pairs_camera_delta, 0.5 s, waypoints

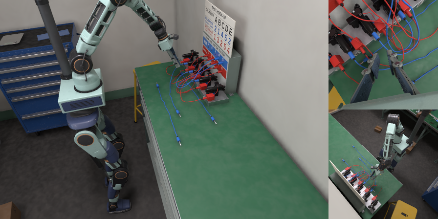R 83 -293 1551, 47 72 52, -16 65 -75, 23. Base. Camera 1772, -6 -77 -64

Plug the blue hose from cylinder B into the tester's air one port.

position x=-9 y=+138 z=-114 rotation rx=+1.5 ry=+26.0 rz=+22.0 grip=-2 | base forward=+0 left=+0 turn_left=+0.0
